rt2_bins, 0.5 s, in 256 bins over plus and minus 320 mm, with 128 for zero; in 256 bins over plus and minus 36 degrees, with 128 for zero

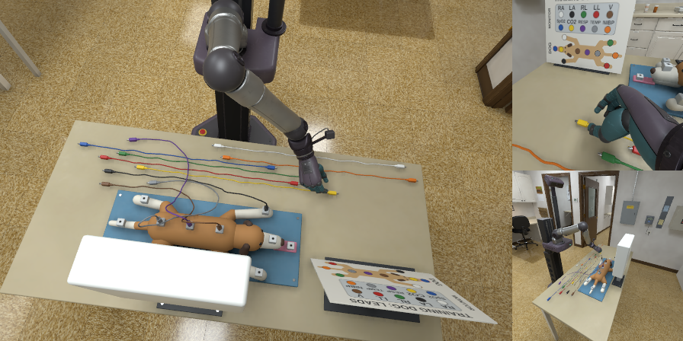R 446 402 66, -1 60 -80, 100 1 0, 12, tips 15 27 124, 15 66 125, 6 43 74, -10 40 66, -22 39 59. Base. Camera 920 159 1079, -44 0 -90, -12 99 5

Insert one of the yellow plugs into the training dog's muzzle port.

0 128 129 125 129 128 127 224 128 128 128 128 128 128 128 128 128 128 128 128 128 128 128 128 128 128
